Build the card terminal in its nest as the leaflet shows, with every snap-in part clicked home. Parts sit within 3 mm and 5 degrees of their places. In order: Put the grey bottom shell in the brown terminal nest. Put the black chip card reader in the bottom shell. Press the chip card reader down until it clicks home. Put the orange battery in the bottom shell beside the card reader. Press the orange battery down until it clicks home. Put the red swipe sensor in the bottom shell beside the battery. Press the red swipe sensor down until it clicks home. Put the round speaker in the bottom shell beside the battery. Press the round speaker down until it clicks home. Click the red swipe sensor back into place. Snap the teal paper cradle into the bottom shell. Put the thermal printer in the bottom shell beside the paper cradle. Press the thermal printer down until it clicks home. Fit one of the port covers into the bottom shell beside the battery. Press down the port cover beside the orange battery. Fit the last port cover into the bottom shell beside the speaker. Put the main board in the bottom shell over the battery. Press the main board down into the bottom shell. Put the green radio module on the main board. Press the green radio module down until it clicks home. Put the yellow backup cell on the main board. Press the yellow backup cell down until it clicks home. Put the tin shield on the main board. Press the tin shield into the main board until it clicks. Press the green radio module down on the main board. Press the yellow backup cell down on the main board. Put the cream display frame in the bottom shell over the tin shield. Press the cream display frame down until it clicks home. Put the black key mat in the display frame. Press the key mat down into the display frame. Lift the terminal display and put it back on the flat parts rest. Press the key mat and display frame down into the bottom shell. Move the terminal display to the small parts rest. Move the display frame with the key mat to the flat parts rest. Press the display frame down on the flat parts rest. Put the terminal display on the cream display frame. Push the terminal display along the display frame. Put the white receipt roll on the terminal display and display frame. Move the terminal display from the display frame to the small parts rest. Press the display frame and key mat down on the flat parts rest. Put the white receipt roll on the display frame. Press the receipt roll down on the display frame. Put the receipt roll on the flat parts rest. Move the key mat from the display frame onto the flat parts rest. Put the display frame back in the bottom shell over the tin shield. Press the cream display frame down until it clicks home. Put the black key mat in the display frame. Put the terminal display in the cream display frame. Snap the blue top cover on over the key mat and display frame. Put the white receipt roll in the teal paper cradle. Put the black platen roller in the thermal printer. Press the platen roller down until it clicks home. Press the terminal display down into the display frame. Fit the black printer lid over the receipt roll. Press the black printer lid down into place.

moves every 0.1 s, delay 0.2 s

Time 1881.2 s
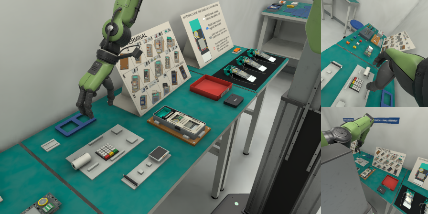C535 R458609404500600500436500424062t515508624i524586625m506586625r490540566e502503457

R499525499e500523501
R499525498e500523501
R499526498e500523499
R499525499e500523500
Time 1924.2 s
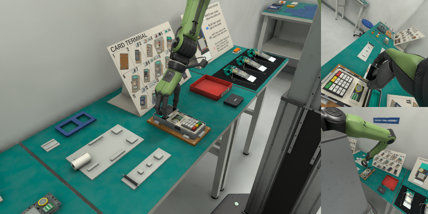C535 R511630435501600499438500421051t516513624i524579626m506580625r490543556e544526497

R514512512
R510509508
R507507505
R504504503
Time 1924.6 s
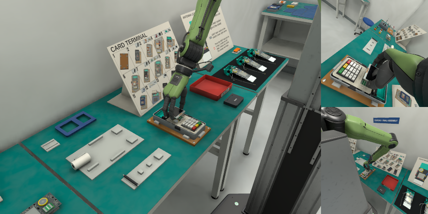C535 R518637441501600500438500422051t516513624i524579626m506580625r490543556e553531499

R503502502
hold
R500500500500500500500
hold
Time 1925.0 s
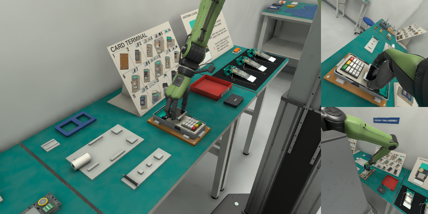C535 R519638442501600500437500422051t516513624i524579626m506580625r490543556e556532499

hold
Rt500512499m500495500
hold
hold
hold
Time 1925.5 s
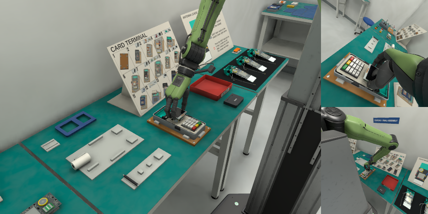C535 R519638442501600500437500422051t516513624i524579626m506580625r490543556e556532499

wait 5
R500502500
R500503500
R501504500
R500504499e499504500
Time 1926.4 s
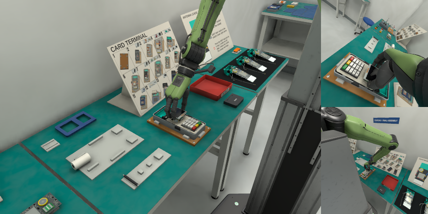C535 R519639442501600500437500422051t515513624i524579626m506580626r490543556e557533499

R500504499
R500505500e499505500
R500504500
R500504500
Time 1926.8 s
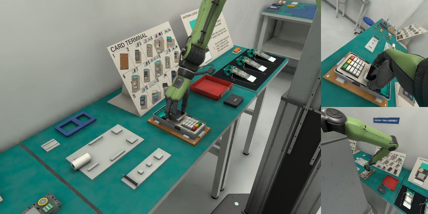C535 R519640442501600500437500422051t515513624i524579626m506580626r490543556e557534499

R500503499
R500503500
hold
hold
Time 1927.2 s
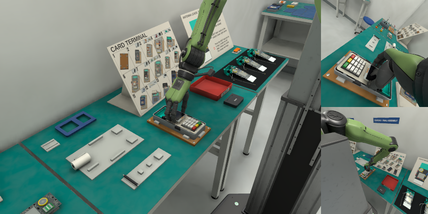C535 R519642442501600500437500422051t515513624i524579626m506580626r490543556e557536499

hold
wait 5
R500501499500500500500
hold
R500501499
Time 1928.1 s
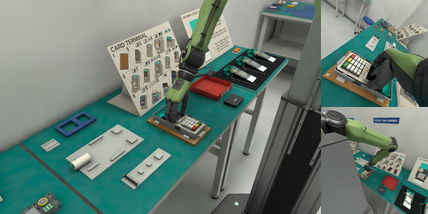C535 R519642442500600500437500422051t515513624i524579626m506580626r490543556e557536499

hold
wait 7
R501501499
R501502499
R500502500
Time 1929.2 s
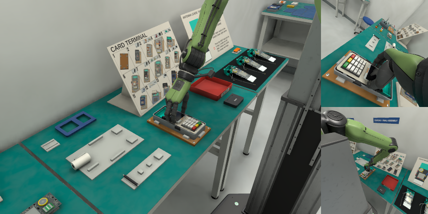C535 R519643442500600499437499422051t515513624i524579626m506580626r490543556e558537499

R500499501
hold
hold
R501500500
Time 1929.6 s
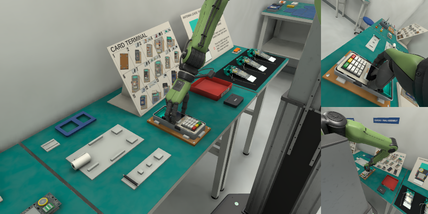C535 R519643442500600499437500422051t515513625i524579626m506579625r490543556e557537499

R501500500
hold
hold
hold
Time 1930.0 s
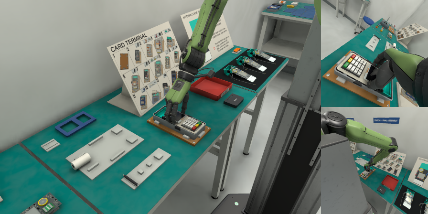C535 R519643442500600499437500422051t515513625i524579626m506580626r490543556e557537499

hold
hold
hold
R500499501
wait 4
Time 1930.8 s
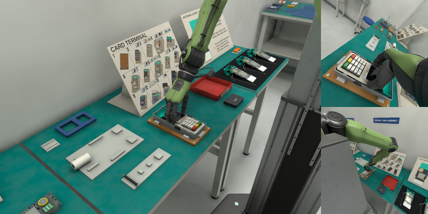C535 R519643442501600500437500422051t515513625i524579626m506580626r490543556e557537499

hold
hold
hold
hold
R499500501
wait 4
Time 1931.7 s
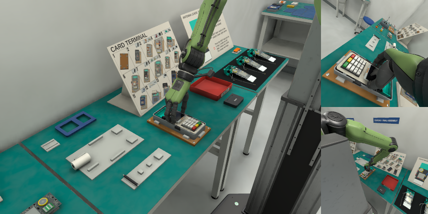C535 R519643442501600500437500422051t515513625i524579626m506580626r490543556e557537499

hold
Rt502512499i499493499m499495499
hold
hold
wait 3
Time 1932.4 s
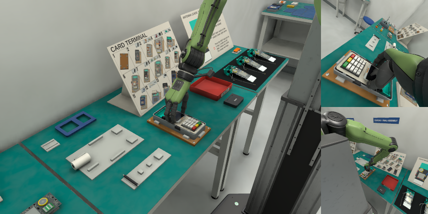C535 R519643442501600500437500422051t516513625i523579626m505579625r490543556e557537499

hold
hold
hold
hold
Rt500512499
hold
hold
hold
hold
R501500500
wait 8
Rt500507500i500496500m500497500
Rt500501500i500499500m500499500
Rt500499500i500501500m500501500
Rt500497500i500502500m500503500
Rt500496500i500503500m500504500
Rt500493500i500505500m500505500r500499502
Ri500505500m500505500r500499505
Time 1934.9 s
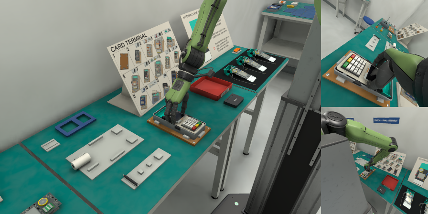C535 R519643442501600500437500422054t515512625i524581626m505582626r490543556e557537499

Rt500492500i500506500m501505500r500498506
Rt500492499i500506499m501505499r500498506
Rt500491499r500499505
Rt499491499i500501500m501504500
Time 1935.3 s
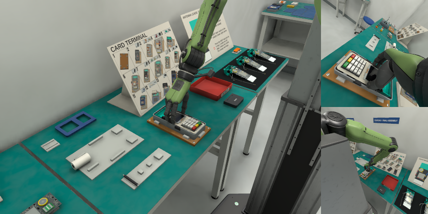C535 R519643442501600500437500422057t515511625i523583626m506584625r490541561e557537499

Rt500499500i500498500
Rt500503500m500501501r500500501
Rt500504501
Rm500500501
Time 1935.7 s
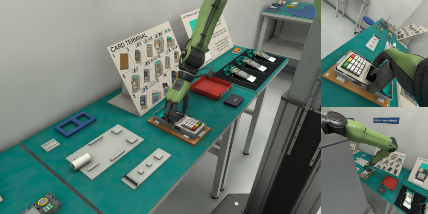C535 R519643442500600499437500422070t515503624i523588625m507588624r490540565e557537499

hold
Rt500501500m500500501
Rt500499500
Rt500504500i500497501m500498501r500500499
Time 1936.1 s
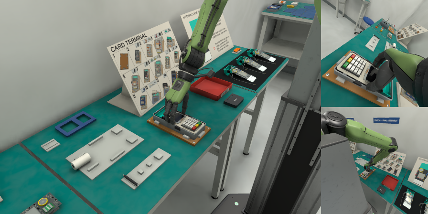C535 R519643442500600499437500422065t515507625i523586625m506587625r490540566e557537499

Rt500509500i500495500m500495500r500500497
Rt500511500i500494500m500495500
R501498502t500510500r500500497
R500491501t500507500i500496500m500498500r500500497e500490500
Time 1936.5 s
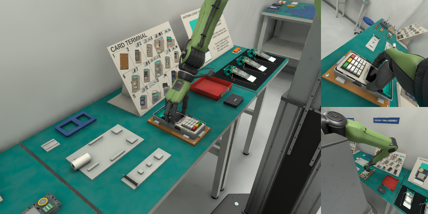C535 R519643442500600499438499422064t515507625i523585626m506586625r490540565e557537499

R500483501t500504500i500499500m500498500e499482500
R501476500t500494499i500505500m500503500r500500504e497476501
R501500500r500500505e506501499
R500510499t500496500i500504500e501511500
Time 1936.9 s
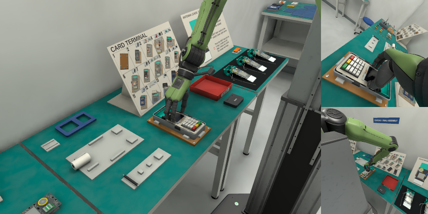C535 R519640442500600499437500422053t515514625i524581625m506583625r490540561e557534499

hold
hold
hold
R499499499t500499500m500501500
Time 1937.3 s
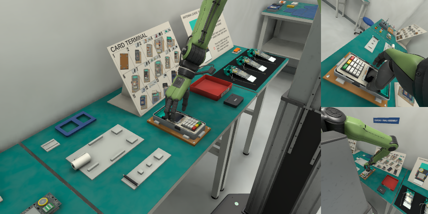C535 R519640442500600499437500422063t515508624i524586625m506586625r490540566e557534499

R492497497502502501500t500498500i500502500m500502500
R482494493504505502500t500497500i500503500m500503500
R468490490505509503500
R457487490505512505500t500497500i500503500m500503500
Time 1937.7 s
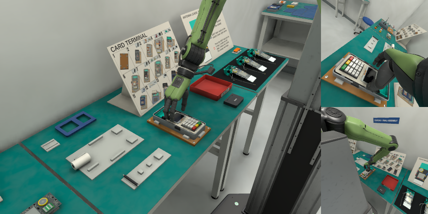C535 R518639442500600500436500423065t515507625i524587625m506587625r490540566e556534499

R452487493505514507500i500502500
R453489497504514507500t500497500i500502500m500503500
R453491502503515508500
R453492504503515508500t500497500i500503500m500503500
